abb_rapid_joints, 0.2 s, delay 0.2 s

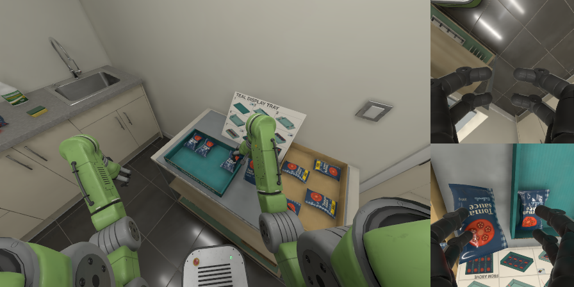R joints -2 -27 86 65 105 165 54, 466 -186 172, 9 0 -100, 61 79 6, 86, tips 18 -51 147, 18 51 147, -18 52 147, -18 -51 146. L joints 29 -16 76 58 105 165 -14, 435 394 135, 0 0 -100, 0 100 0, 24, tips 19 20 131, 18 -20 131, -18 -20 131, -18 19 130. Torso joints 751. Base. Camera 110 -7 744, 65 -6 -76, -9 -100 0
T_ROB_R: MoveAbsJ [-1.5,-27.0,86.2,64.5,104.8,165.0,54.4], vmax, fine, tool0;
T_ROB_R: g_MoveTo 86.1;
T_ROB_R: Set_thumb [18.1,-51.2,146.7];
T_ROB_R: Set_index [18.4,50.9,146.8];
T_ROB_R: Set_middle [-18.4,51.5,147.1];
T_ROB_R: Set_ring [-18.4,-51.3,146.2];
T_ROB_L: MoveAbsJ [29.0,-15.7,76.0,58.1,104.7,165.0,-14.2], vmax, fine, tool0;
T_ROB_L: g_MoveTo 23.8;
T_ROB_L: Set_thumb [18.6,19.9,130.7];
T_ROB_L: Set_index [18.4,-19.8,130.6];
T_ROB_L: Set_middle [-18.4,-19.9,130.7];
T_ROB_L: Set_ring [-18.4,19.3,130.1];
Set_torso [751.4];
Set_base [0.0,0.0,0.0];

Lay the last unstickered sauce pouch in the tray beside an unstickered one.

T_ROB_R: MoveAbsJ [-2.3,-23.8,83.0,60.7,105.4,164.8,56.5], vmax, fine, tool0;
T_ROB_R: g_MoveTo 85.9;
T_ROB_R: Set_index [18.4,51.1,146.8];
T_ROB_R: Set_middle [-18.4,51.8,147.1];
T_ROB_R: Set_ring [-18.4,-51.3,146.4];
T_ROB_L: MoveAbsJ [29.1,-15.8,76.0,58.1,104.7,165.0,-14.2], vmax, fine, tool0;
T_ROB_L: g_MoveTo 23.9;
T_ROB_L: Set_index [18.4,-20.1,130.8];
T_ROB_L: Set_middle [-18.4,-19.8,130.7];
T_ROB_L: Set_ring [-18.4,19.5,130.8];
Set_base [-0.1,0.0,0.0];
